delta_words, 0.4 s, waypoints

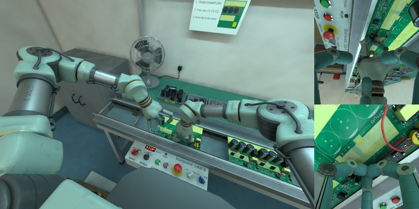R 156 608 364, 1 100 0, -11 0 -99, 0, tips 0 -6 134, 4 4 132, -7 5 134. L 42 469 361, 51 86 -7, -31 26 91, 49, tips 0 33 134, 28 -16 134, -28 -16 134. Base. Head 22 42. Camera 684, 2 68 73, 100 -3 0

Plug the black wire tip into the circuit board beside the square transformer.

R left 1 up 16 near 20 ccw 13 open 13t500517485i484489482m523486477 L right 0 tipaway 0 open 1t500500501i500500500m500500500 B500500500 E500500
